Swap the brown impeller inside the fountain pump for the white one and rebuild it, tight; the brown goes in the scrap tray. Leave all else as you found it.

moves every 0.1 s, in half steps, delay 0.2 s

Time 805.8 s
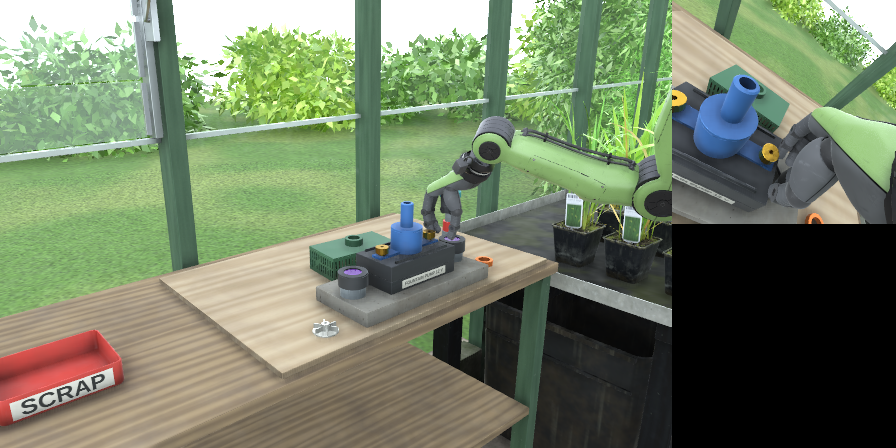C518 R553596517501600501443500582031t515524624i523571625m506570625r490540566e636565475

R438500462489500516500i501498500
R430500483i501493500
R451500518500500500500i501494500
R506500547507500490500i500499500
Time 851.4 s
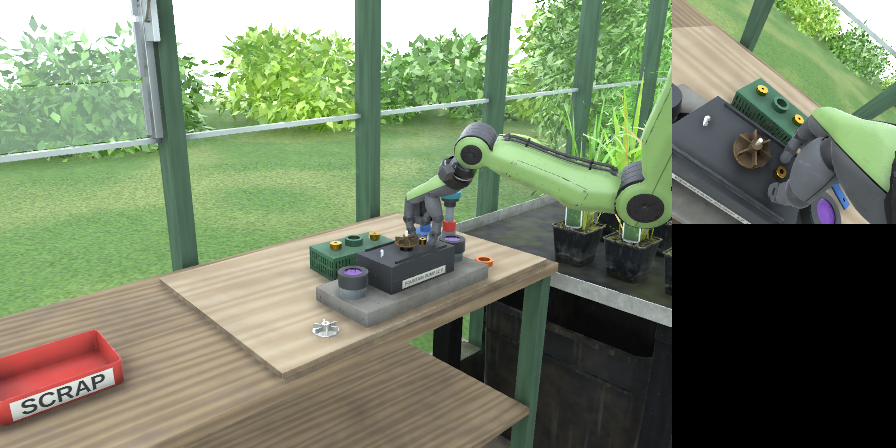C518 R543599513500600500433500575017t515525625i515570625m507544574r490540566e627567470

R483448487496504505500t500494500i500506500
R466456472492504508500
R458466465491502510500
R463478469491500510500
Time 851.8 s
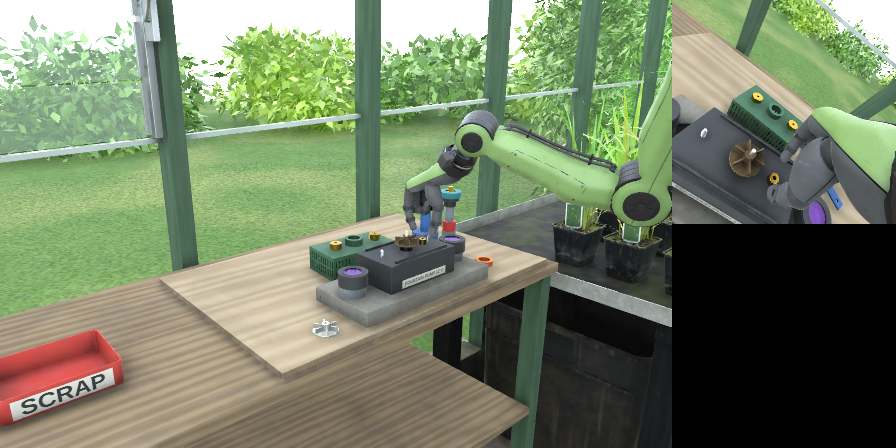C518 R541591511498600498435500576023t515520625i515574626m507544574r490540566e623566470

R478490481
R491496493
hold
hold
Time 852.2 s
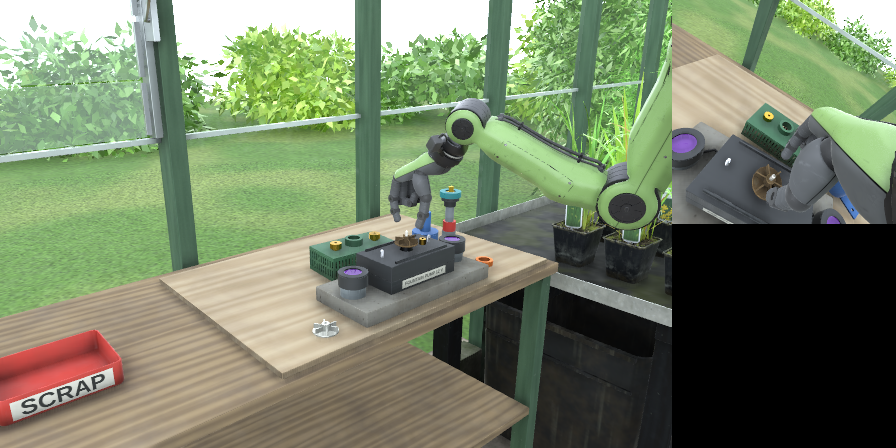C518 R534586506492599493436500577026t515519625i515576625m507544574r490540566e619566468

hold
hold
hold
R501502498
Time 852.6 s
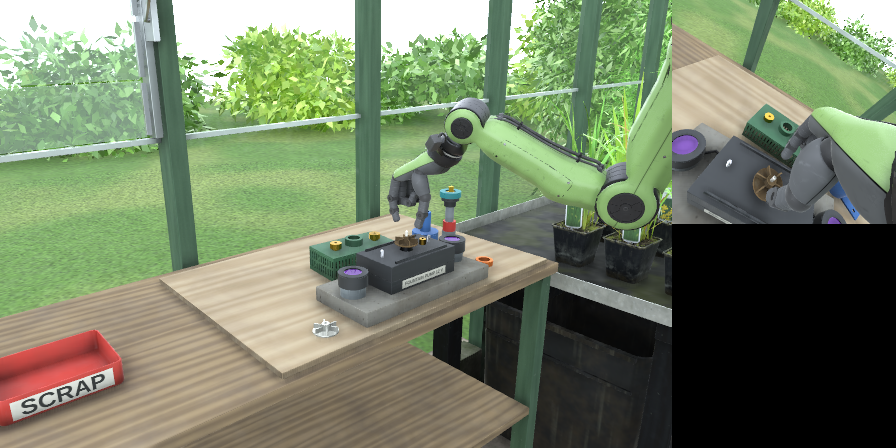C518 R534587506492599493436500577026t515519625i515576625m507544574r490540566e619566468

hold
R500500500
hold
R500502500
R500516500
R500530500
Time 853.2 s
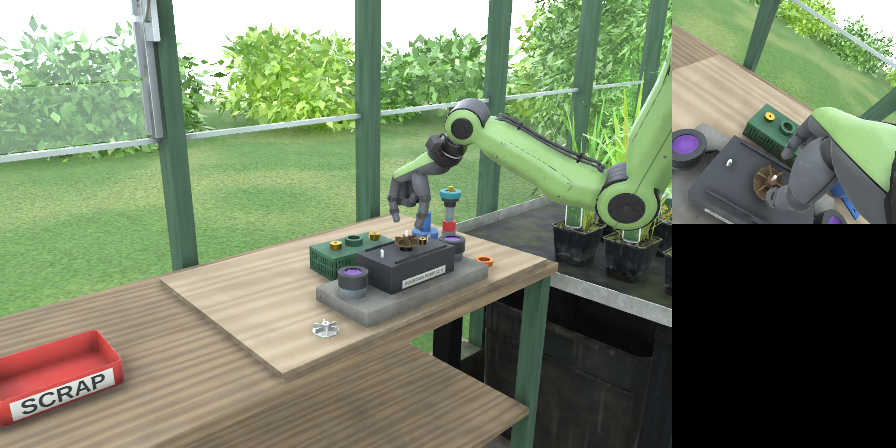C518 R534587506492599493436500576026t515519625i515576625m507544574r490540566e619566468

R500534500499498502500
R500530500t500507500i500496500
R500522500500498500500i500495500
R500512500t500507500i500495500
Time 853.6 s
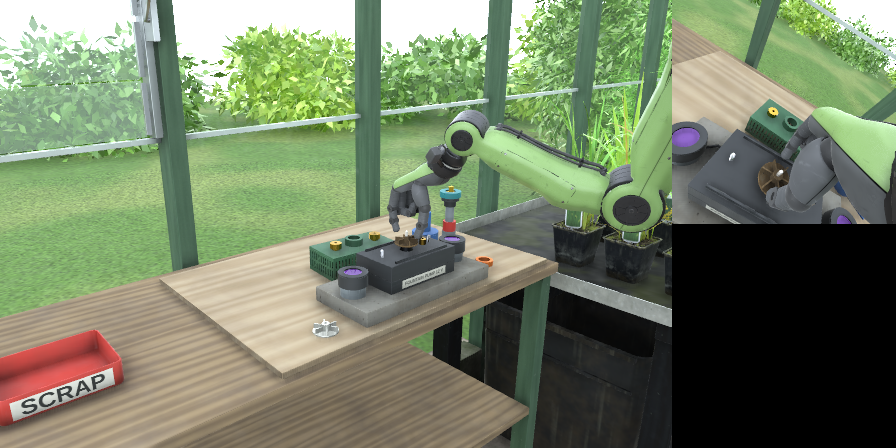C518 R534593506492599493435500576024t515520625i515575625m507544574r490540566e621567466

R500504500t500505500i500495500
Rt500505500i500495500
Rt500505500i500495500
Rt500505500i500495500
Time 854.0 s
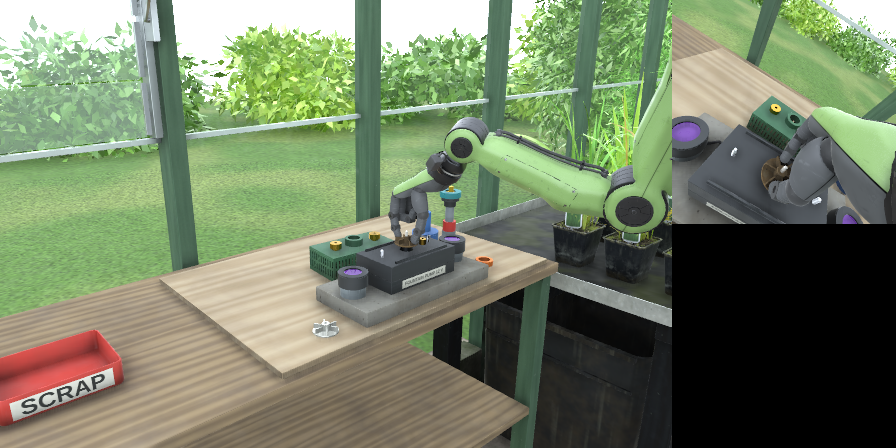C518 R534595506492599493435500576012t515528625i515568626m507544574r490540566e621567466

Rt500505500i500494500
Rt500505500i500494500
Rt500506500i500499500
Rt501505498i501495498
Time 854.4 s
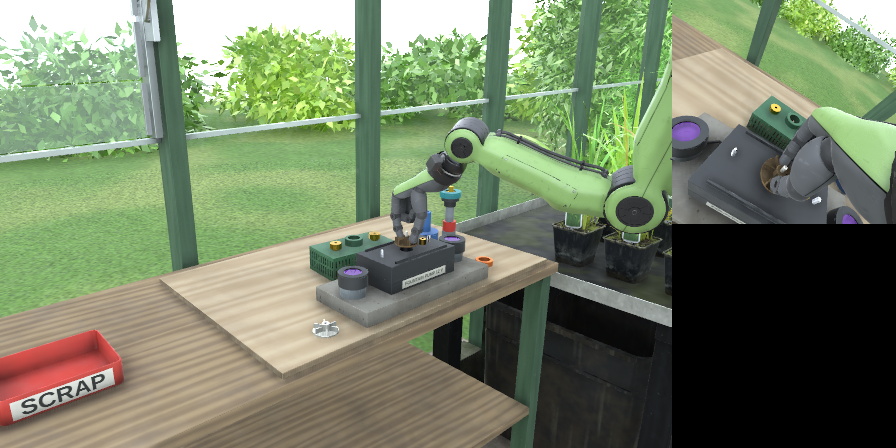C518 R534595506492599493435500576005t515533625i515563626m507544574r490540566e621567466

Rt501511496i502488496m500500498r500501498
Rt502516494i503482494m500500497r500500497
Rt502517494i503482494m500500497r500500497
Rm500500497r500500497
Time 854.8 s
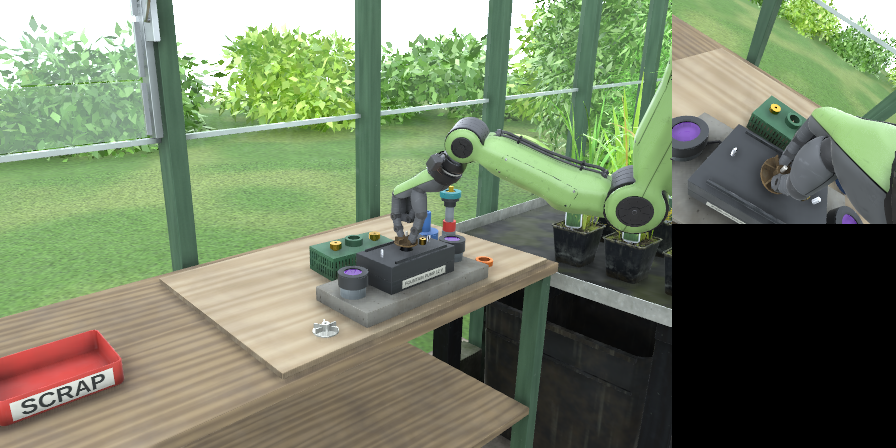C518 R534595506492599493435500576002t515535624i516561625m507544572r490540564e621567466

Rt502517494m500500497r500500497
Rm500500497r500500497
R500498500m500500497r500500497
R500488500
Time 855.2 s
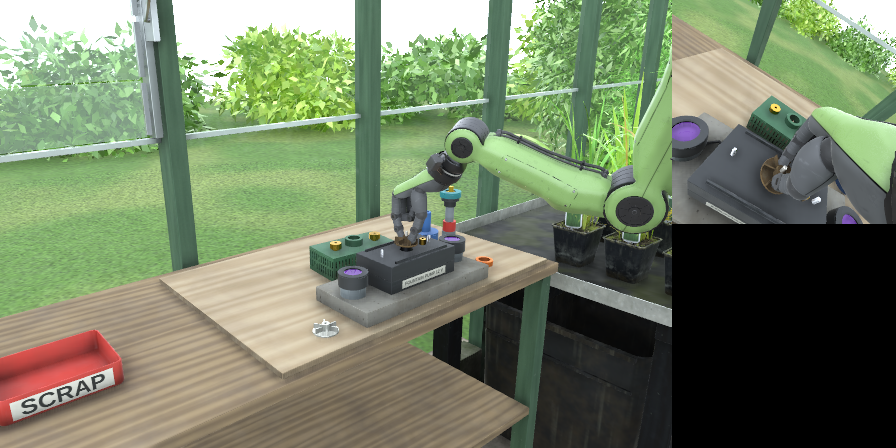C518 R534595506492599493435500576002t514536624i516560625m507544569r490540560e621567466

R500474500500502500500m500500497r500501497
R498466499
R500466500500502500500t503517494m500500497
R500468500500502500500r500501499
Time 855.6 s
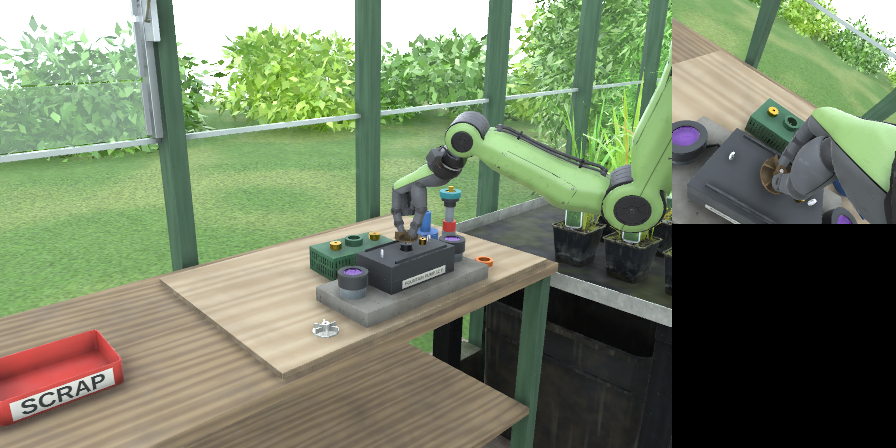C518 R534590506492599493435500576002t514536624i516560625m507544565r490541557e620567467

R500470500500502500500
R498482499t503512496i501489496m500501499r500502499
Rt502507498i500493498
hold
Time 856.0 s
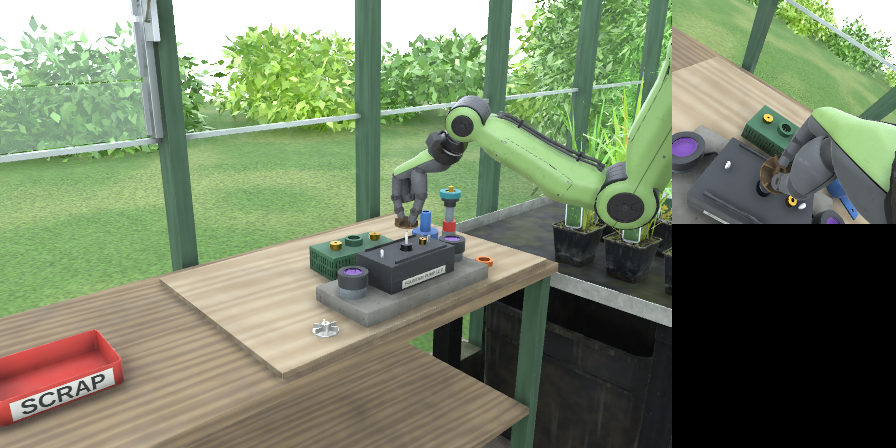C518 R534585506492599493436500577002t515535624i516560625m507545563r490543556e618566468

Rr500500501
Rm500499501
B503500506
B509500518
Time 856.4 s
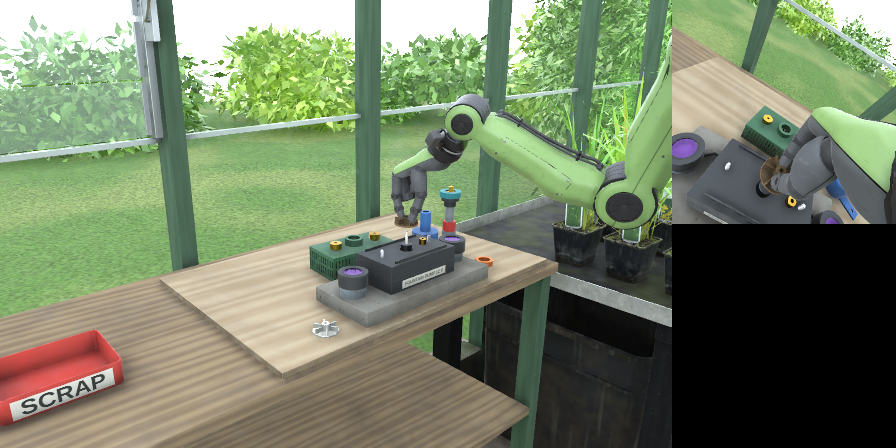C518 R534585506492599493436500577003t515535624i515561625m507545563r490543556e618566468

R498500499 B516500531
R494502500 B523501542
R494502500 B528501552
B533502560
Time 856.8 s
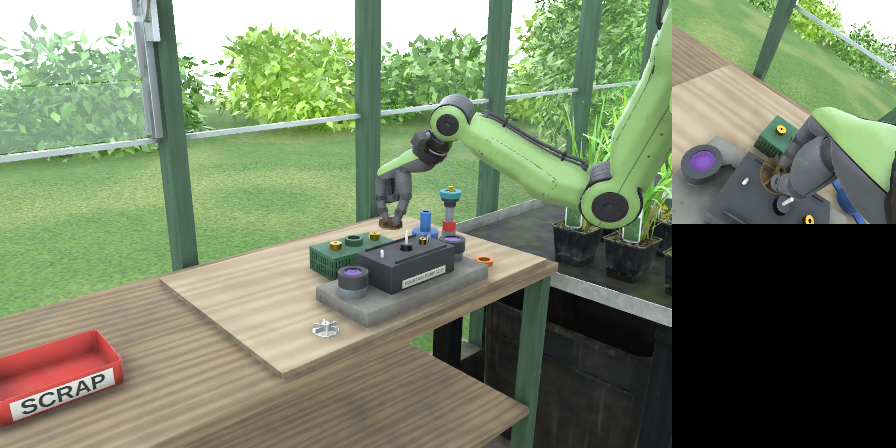C518 R520585499492599492430500571003t515535624i515561625m507544564r490543556e606566469

R499500498 B536502567
B538502572
B540503576
B540503578
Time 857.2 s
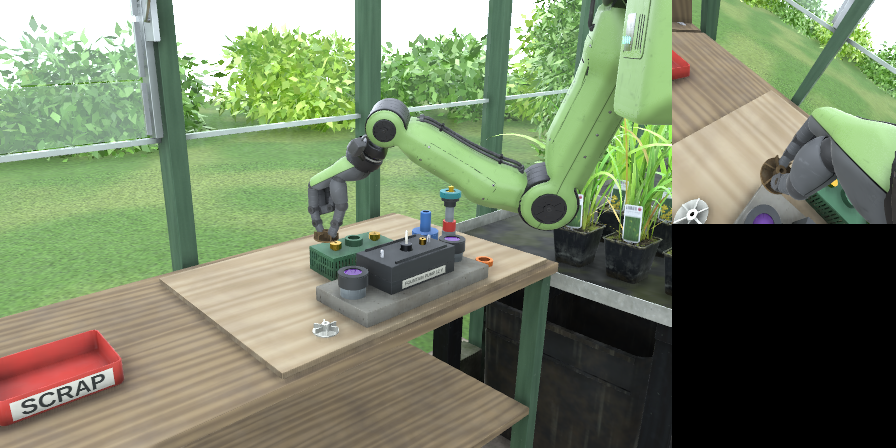C518 R487585480494599491417500556003t515535624i515561625m507544564r490543556e578566467

R499500498 B539503576
B537502571
B534502565
B530502558
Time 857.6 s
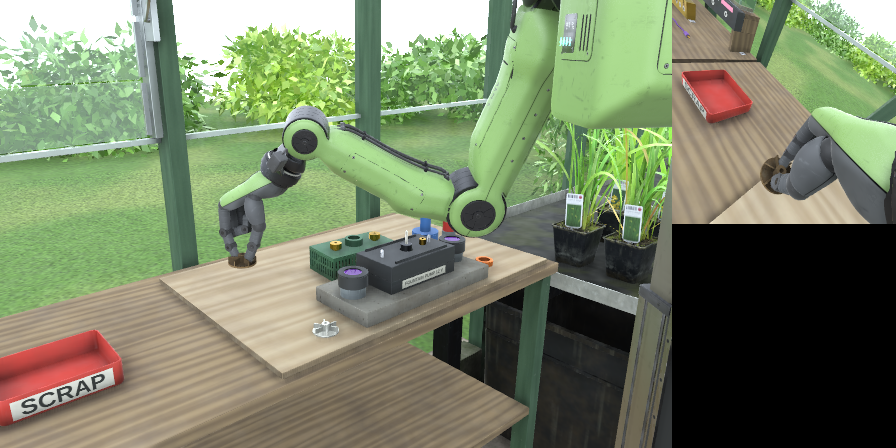C518 R456585451497599490407500536003t515535624i515561625m507544564r490543556e548566459

B525501549
R502498501 B519501536
B512501525
B505501513
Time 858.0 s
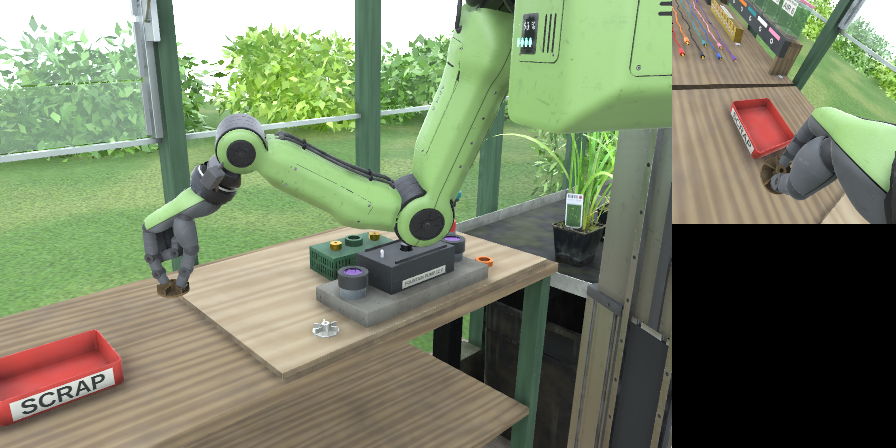C518 R439585429498599490403500522003t515535624i515561625m507544564r490543556e529566450

R505498504
hold
hold
hold
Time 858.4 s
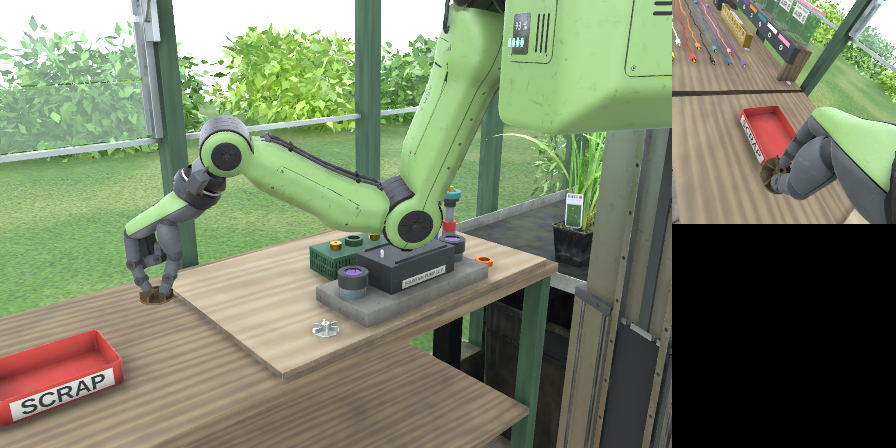C518 R438585426498599490402500521003t515535624i515561625m507544564r490543556e527566449

hold
hold
hold
hold
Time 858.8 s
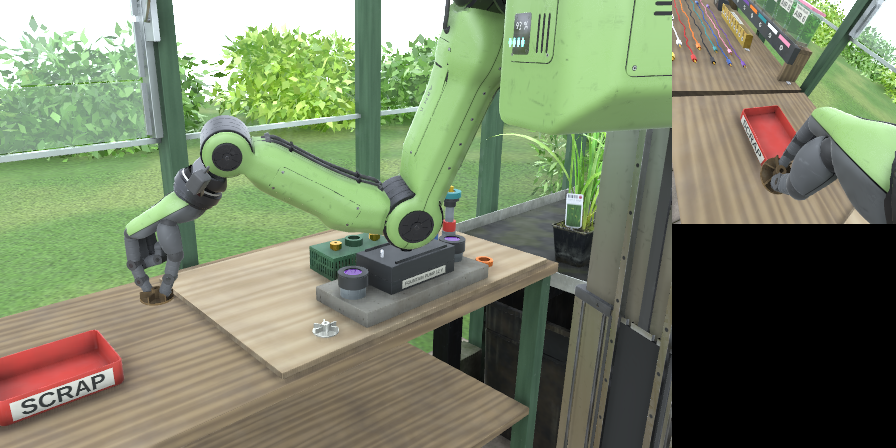C518 R438585426498599490402500520003t515535624i515561625m507544564r490543556e527566449

hold
R481514501 B500500500
R461530506500502500500t500508498
R441544511500504500500
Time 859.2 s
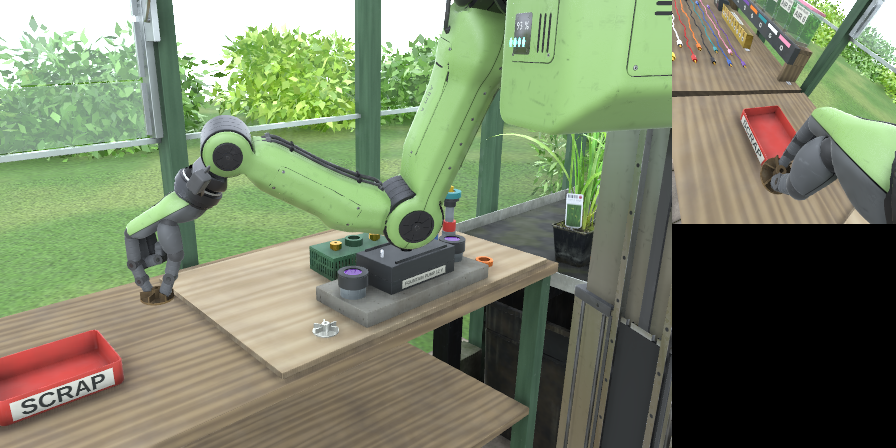C518 R437586426498599490402500520003t515535624i515561625m507544564r490543556e526566449

R428552513500504500500t500510497i501491497
R421556515t501511496i502489496m500501499
R421556515499502502500t502513496i502487496r500500499
R425554516499502502500t502515495i502486496
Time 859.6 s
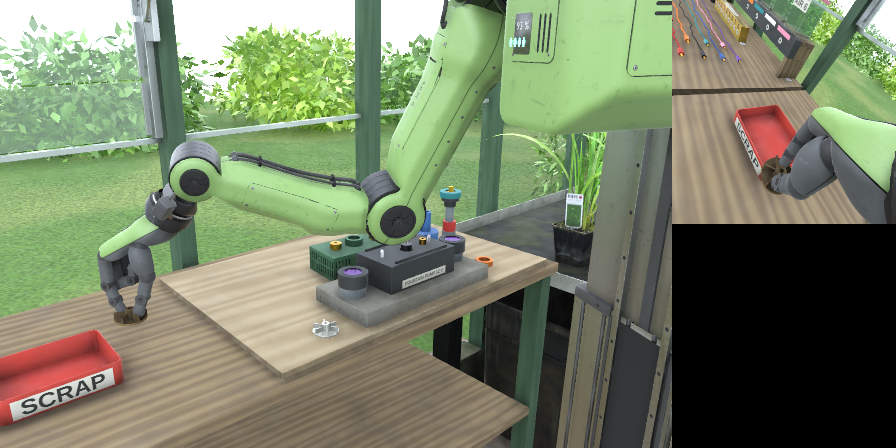C518 R423596428498599490403501522002t514535624i516561625m507545563r490543556e518563446

R429552516t502516494i502485495
R440544514t503517494i503484494
R453532512i503483494
R473516507t502517494
